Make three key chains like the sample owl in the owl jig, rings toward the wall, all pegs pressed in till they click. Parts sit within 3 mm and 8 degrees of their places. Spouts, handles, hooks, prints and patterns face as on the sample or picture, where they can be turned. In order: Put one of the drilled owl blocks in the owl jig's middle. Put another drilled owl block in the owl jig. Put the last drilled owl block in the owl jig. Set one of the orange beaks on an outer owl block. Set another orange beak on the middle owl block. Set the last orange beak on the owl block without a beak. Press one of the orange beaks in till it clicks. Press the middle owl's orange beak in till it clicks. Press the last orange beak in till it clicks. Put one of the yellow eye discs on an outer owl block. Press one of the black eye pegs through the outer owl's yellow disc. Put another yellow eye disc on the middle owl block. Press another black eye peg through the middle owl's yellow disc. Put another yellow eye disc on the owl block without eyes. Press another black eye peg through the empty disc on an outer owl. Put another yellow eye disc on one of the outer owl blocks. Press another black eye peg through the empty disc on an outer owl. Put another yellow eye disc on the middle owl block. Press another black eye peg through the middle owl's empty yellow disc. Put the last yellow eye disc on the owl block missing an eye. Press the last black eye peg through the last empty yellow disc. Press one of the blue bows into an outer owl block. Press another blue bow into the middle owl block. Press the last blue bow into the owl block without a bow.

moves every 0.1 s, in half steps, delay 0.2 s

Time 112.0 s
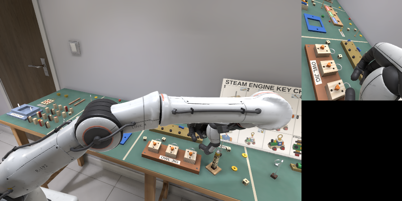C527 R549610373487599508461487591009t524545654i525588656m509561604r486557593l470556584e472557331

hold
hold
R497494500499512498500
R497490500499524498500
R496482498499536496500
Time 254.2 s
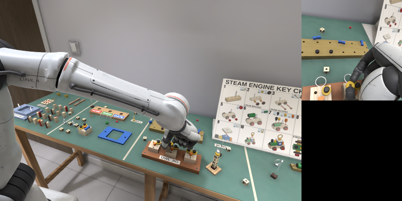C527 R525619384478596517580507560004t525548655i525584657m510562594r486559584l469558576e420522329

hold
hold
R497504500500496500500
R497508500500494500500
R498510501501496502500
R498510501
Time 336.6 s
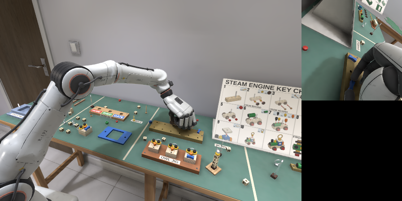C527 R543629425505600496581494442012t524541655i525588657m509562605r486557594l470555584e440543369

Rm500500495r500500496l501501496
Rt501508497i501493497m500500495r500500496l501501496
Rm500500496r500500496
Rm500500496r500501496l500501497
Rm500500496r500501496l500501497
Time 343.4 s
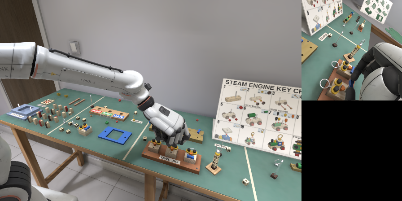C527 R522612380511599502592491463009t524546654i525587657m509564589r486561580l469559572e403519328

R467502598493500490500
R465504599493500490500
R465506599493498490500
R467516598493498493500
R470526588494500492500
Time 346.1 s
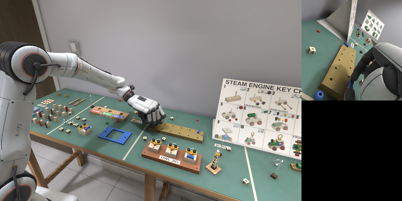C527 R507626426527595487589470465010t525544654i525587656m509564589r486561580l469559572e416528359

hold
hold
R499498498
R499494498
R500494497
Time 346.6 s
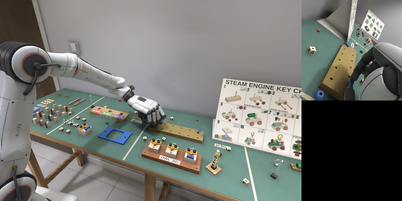C527 R507626426527595487589470465010t525544654i525587656m509564589r486561580l469559572e416528359

hold
hold
R502502499
R502504499
R499504498
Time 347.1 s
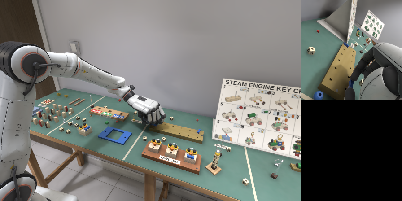C527 R507626426527595487589470465010t525544654i525587656m509564589r486561580l469559572e416527358

hold
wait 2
R500500497
R500504497
R499506498
R500504500
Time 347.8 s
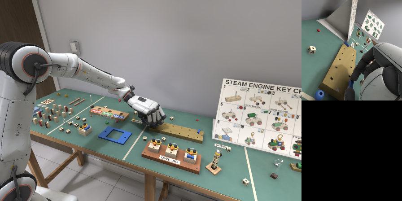C527 R507627426528595487589470465010t525544654i525587656m509564589r486561580l469559572e416528359

hold
hold
hold
Rt500503500i501496498
R499498498t500501500i500499500
Rt500499500i500501500
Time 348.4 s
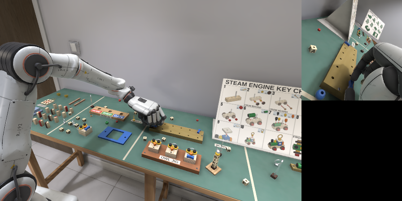C527 R507628426527595487589470465010t525544654i525587656m509564589r486561580l469559572e417528359

R499498498t500498500i500502500
Rt500497500i500502500
Rt500496500i500503500
hold
R500496497t500497500
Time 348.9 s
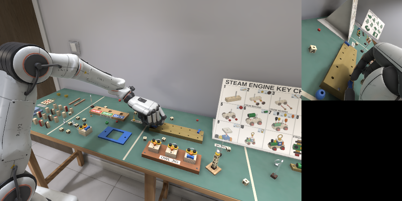C527 R507628426527595487589470465012t525543654i525589656m509564589r486561580l469559572e417528359

R500488497
R499478498t500500501i499501500m500499503r500499502l500499502
R500476497505500506500t500501501m500499508r500497505l501498505
R502482496509502516500t500502500i499501500m500499508r500495507l501496506
R503484490511502522500m500500509r500498508l501498507
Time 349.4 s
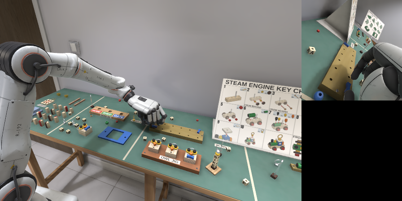C527 R507625426527595487589470465017t525539654i525591656m509563591r486561581l469559573e416527357

R499484486512502526500m500499508
R499490486511502522500r500501505l501500505
R497500490508502514500m500500503r500500503l501500502
R496502495503500508500m500500502r500500503l500500503
R498500497r500499502l500500502
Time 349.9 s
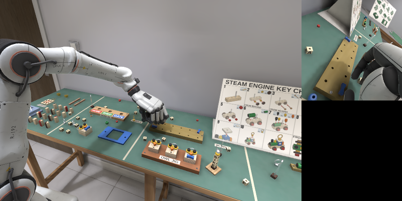C527 R507622424508600496592491462015t525541654i524592657m509561604r486558591l470555583e416525352

hold
hold
R504504505
R504510509500498500500
R505516511
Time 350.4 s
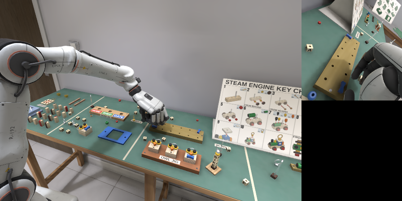C527 R506623424506600497592493462015t525541654i524592657m509561605r486557594l470555585e417525352

R503518508502498499500
R502518506
R500516503
R500510500
R500506497
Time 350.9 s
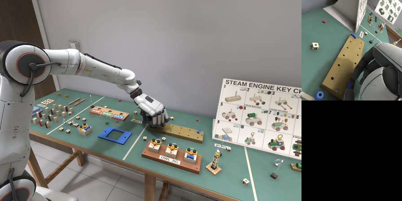C527 R508627426506600497593493463015t525541654i524592657m509561605r486557594l470555585e418526355

hold
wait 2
R499498498i501495500
hold
Ri501495500
Ri500495500
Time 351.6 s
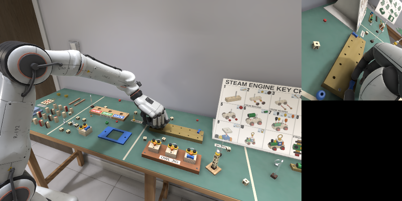C527 R508629426506600498593493463014t525541654i524591657m509561605r486557594l470555585e419527355

Ri500499499
Rt500503499i500498498m500500499r500500499l501500499
Rt500507498i501496497m500500496r500500496l501500496
Rt500508498i501494498m500499495
Ri501494498m500500495r500500496l501501496
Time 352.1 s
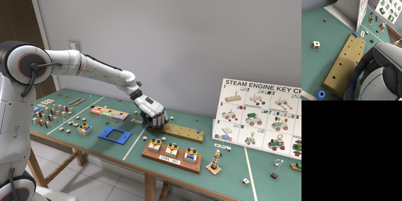C527 R508629426506600498593493463012t525541654i525587656m509561605r486557594l470555585e419527355

Rt501507498i501493498m500500495r500500496l501501496
Rt501508497m500500495r500500496
Ri501492497m500500496r500501496l500501497
Rm500500496r500501496l500501497
R499496498m500500496r499501496l500501497
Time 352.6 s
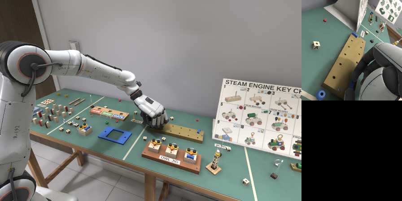C527 R508629426506600498593493463010t524543654i525586656m509561596r486557586l470557578e419527355

R499492498
R499486498m500501497r499501497l500501497
R499486498
R499484498
R500480500m500502499r500502499l500501499
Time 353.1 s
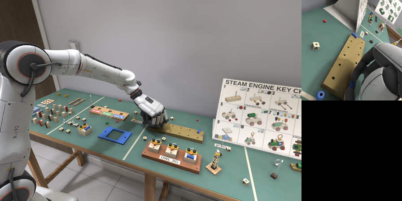C527 R508627426506600498593493463010t524543654i525586657m509562591r486558581l469558573e418526354

R500468497
R501454492
R507444473502500499500r500502499
R516446447
R523458419503500500500
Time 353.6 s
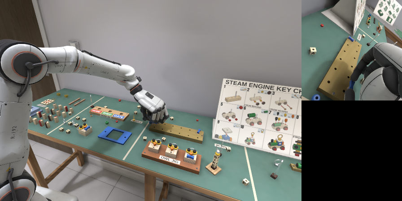C527 R508620426506600498593493463011t524543654i525586657m509564589r486560580l469560572e417525352

R529474403504500499500
R531488396
R530496395502502499500
R531500396502502499500
R531504396502502496500
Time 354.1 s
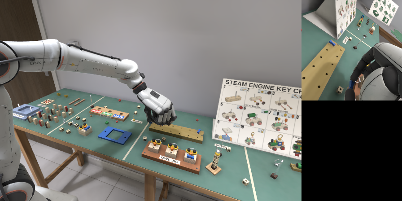C527 R515611402507600501593494463011t524543654i525586657m509564589r486561579l469560572e409520335

R528510406
R522520425500500497500
R516528447
R508530470499502498500
R503522488
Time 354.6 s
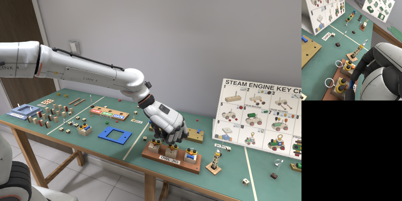C527 R523614378508600504593494463011t524543654i525586657m509564589r486561579l469560572e404519328

R500510497
hold
R498500501500500500500
hold
hold
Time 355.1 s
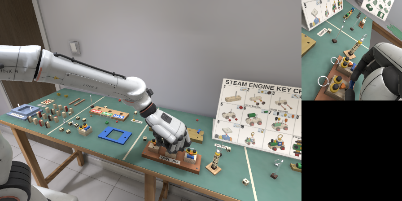C527 R524618376509600503592493462011t524543654i525586657m509564589r486561579l469560572e405519328

R499498498
hold
R500502500503500498500
R498504501
R497506500503502500500
R500504500
R500504500502500499500
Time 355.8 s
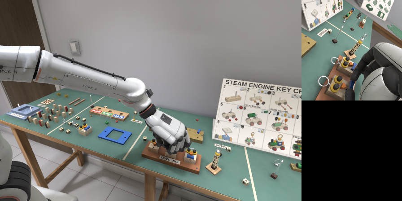C527 R524619376510599505592493462011t524543654i525586657m509564589r486561579l469560572e404519328

R500504500
R497504500
R499504498
hold
hold
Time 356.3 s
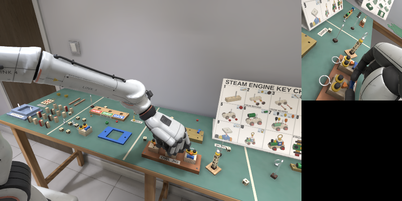C527 R524620376510599506592493461011t524543654i525586657m509564589r486561579l469560572e404519328

hold
hold
hold
R498502501
hold
hold
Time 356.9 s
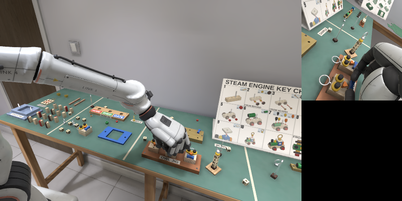C527 R524620376510599506592493461011t524543654i525586657m509564589r486561579l469560572e405519328

hold
R498504501t502510496i502491496
R498508501
R498512501
R499514498
R499514498
R497516500
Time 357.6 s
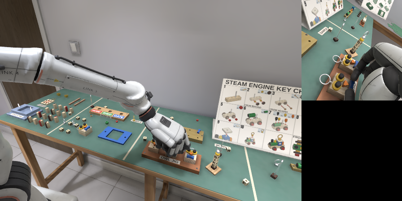C527 R524622376510599506592493461011t525543654i526586656m509564589r486561579l469560572e405519329

R497518500
R497520500498500501500
hold
hold
R499506498t501507498i501493498
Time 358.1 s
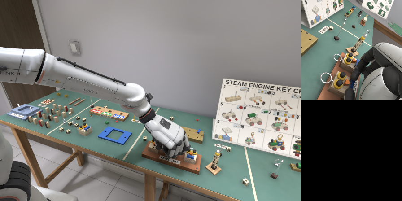C527 R524623376510599506592493461011t525543653i526587656m509564589r486561579l469560572e406519329

R499500498t500503499i500497499
Rt500499500i500501500
R500500500
Rt500498500i500502500
R500498500t500497500i500502500
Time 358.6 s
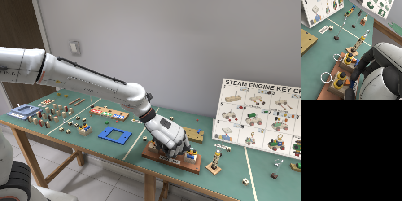C527 R524623376510599506592493461012t525543653i525587656m509564589r486561579l469560572e406520329

R499488498i500502500
R500474500500496500500t500499500
R504462505497486500500t499501500i499503500m500498507r500498506l501498505
R511458512496476501500t499502501m500499508r500498505l500498504
R530464528494464502500m500500508r500497510l501497508
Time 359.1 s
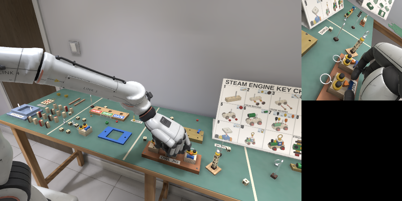C527 R524620376509599505593493464016t525539653i526590656m509564590r486561579l469560572e404519328

R550476545492454503500m500500508r500499506l500499505
R563488560491446501500m500499507r499500505l500500504
R568494567492442499500m499499505r500500503l501500502
R566496564493444497500m499500503r500500503l501500502
R562496559495448496500l501500502
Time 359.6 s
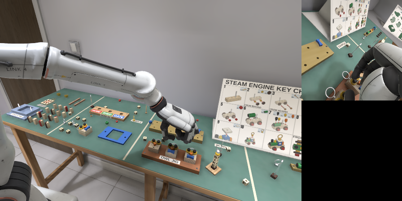C527 R535613387506600501600494504015t524541654i525593656m509562603r486558590l469557581e414521333

R557498555496452495500m500500501r500499502l500500502
R554500555496454495500l500499502
R556502553495452494500
R557506555497450492500l501499501
R557510558498450494500
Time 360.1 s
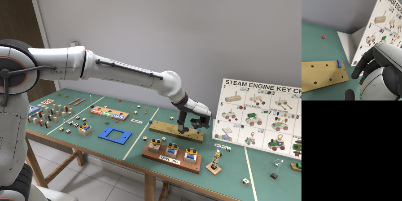C527 R550613401509600497589494545015t524541654i525593656m509562605r486557593l469556584e427525339

R548520549498454494500
R541532540500456493500
R527534527501466494500
R513530515502478496500
R502518506
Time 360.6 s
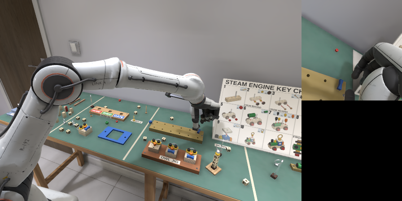C527 R566618415516599497557493582015t524541654i525593656m509562605r486557594l470555585e448537346

R500508500502496499500
hold
hold
hold
hold
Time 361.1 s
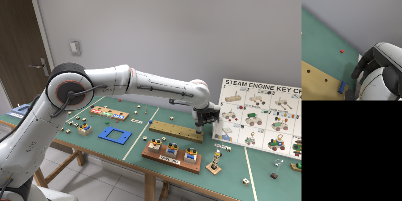C527 R567622417518598498551492586015t524541654i525593656m509562605r486557594l470555585e450539347

hold
R494494499
hold
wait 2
R494504502
R491510504
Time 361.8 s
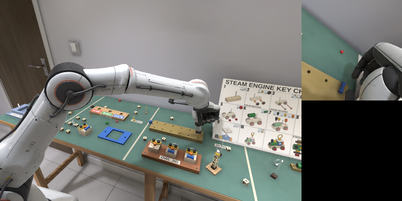C527 R567622417518598498551492586015t524541654i525593656m509562605r486557594l470555585e450538347

R491516504
R491516501
R493516500
R496514501
R497512500
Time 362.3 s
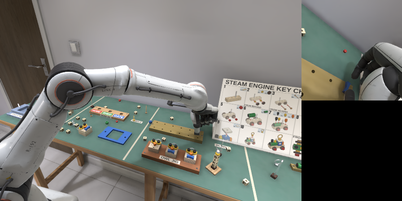C527 R566625417518598498551492586015t524541654i525593656m509562605r486557594l470555585e449538347

R497506500
hold
hold
hold
Rt500505500i500495500
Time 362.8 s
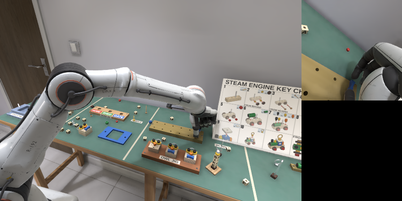C527 R565628417518598498551492586015t524541654i525593656m509562605r486557594l470555585e450539347

hold
Rt500501500i500495500
Rt500498500i500495500
Rt500499499i500499499
Rt501503498i501497498m500500498r500500498l500501498
Rt501507497i501496497m500500495r500500496l501500496
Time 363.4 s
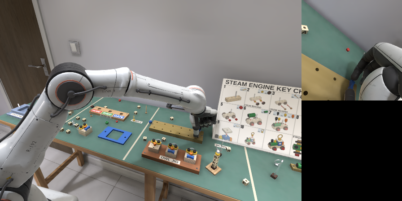C527 R565628417518598498551492586011t524543655i525588657m509561605r486557594l470555585e450539347

Rt501507498i501494498r500500496l501501496
Rt501508498m500500495r500500496l501501496
Ri501494498m500500496r500500496l501501496
Rm500500496r500500496
Rm500500496r500501496l500501497
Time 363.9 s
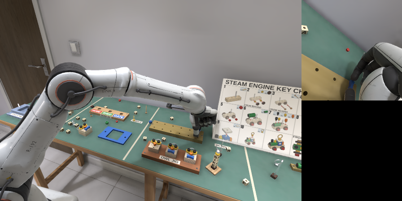C527 R565628417518598498551492586009t525544654i525587656m509562599r486557588l470557580e450538347

Rm500500496r500501496l500501497
R497498500m500500496r499501496l500501497
R497494500m500501496r499501497l500501497
R500488500
R500486500m500502498r500502498l500501498
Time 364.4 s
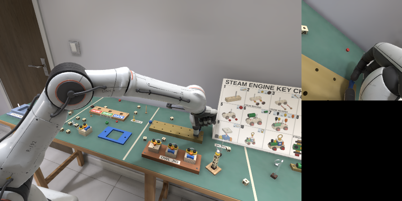C527 R565628417518598498551492586009t525544654i525587656m509562593r486558583l470558575e450538347

R499482498
R497480500
R497472500500506500500m500500499r499502499
R496460498501516502500
R484448492501528502500
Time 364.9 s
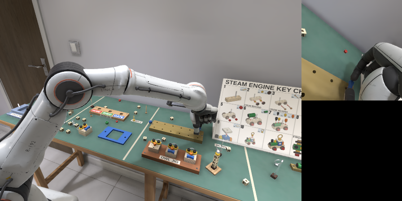C527 R565624417518598498551492585010t525544654i525587656m509564590r486560580l469559572e449538347

R467440482500536500500
R447448471500542500500
R436468462500542500500
R429484460500542500500
R427492457498542501500
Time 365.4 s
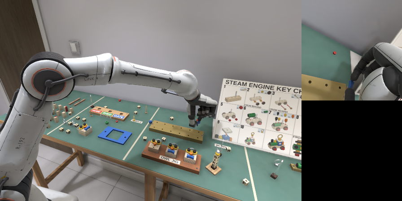C527 R557611413515599495575491566010t525544654i525587656m509564589r485561579l469559572e433528343

R423494455500542503500
R420498454500544503500
R415500450497550502500
R411500446497552502500
R410500444500554503500
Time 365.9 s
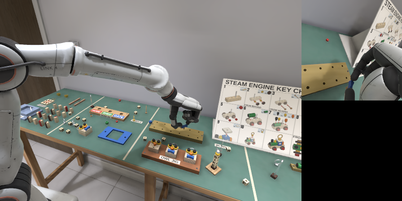C527 R539610403512599493593491535010t525544654i525587656m509564589r485561579l469559572e418522337

R411504446500552503500
R413508447498552504500
R426514455498546504500
R439524463498540504500
R457532474498530504500
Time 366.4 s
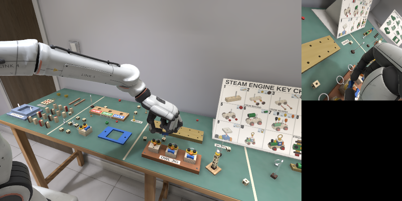C527 R513611387506599491598492484010t525544654i525587656m509564589r485561579l469559572e402519327

R476532483497520502500
R489524491497512502500
hold
hold
hold
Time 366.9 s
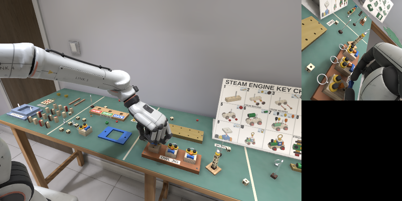C527 R505617382504599489593493464010t525544654i525587656m509564589r485561579l469559572e402519328

hold
hold
R500502500
hold
hold
hold
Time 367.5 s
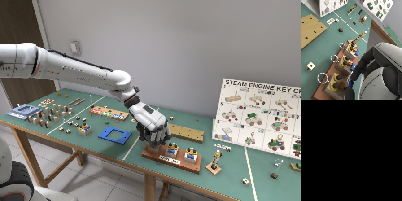C527 R505618383503599489593493464010t525544654i525587656m509564589r485561579l469559572e403519328

R500500500504500499500
R498502501506500498500
R497504500
R499504498
R500504500
R500506500
